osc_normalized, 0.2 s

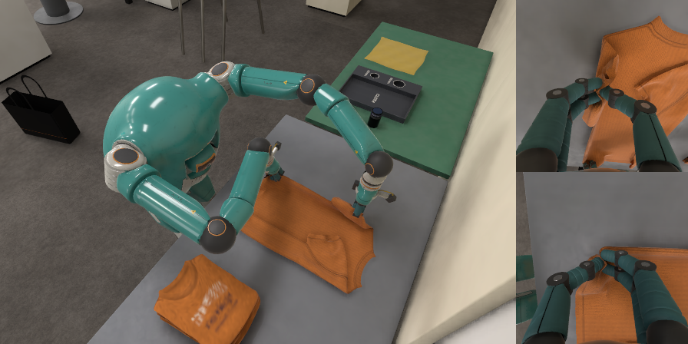R 343 135 47, -1 38 -92, 100 1 -1, 0, tips 0 -6 142, 12 7 145, -12 6 144. L 666 136 77, -1 0 -100, 9 -100 0, 0, tips 0 5 142, 12 -8 145, -12 -8 145. Base. Camera 710 -526 1000, -34 53 -78, 84 54 0

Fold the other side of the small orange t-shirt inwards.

[-0.005, -0.032, 0.018, 0.110, 0.005, -0.003, 0.99, 0.000, 0.000, 0.000, 0.000, 0.000, 0.000, 0.000, 0.000, 0.000, -0.001, -0.051, 0.023, 0.001, 0.000, -0.014, 1.00, 0.000, 0.000, 0.000, 0.000, 0.000, 0.000, 0.000, 0.000, 0.000, 0.000, 0.000, 0.000]
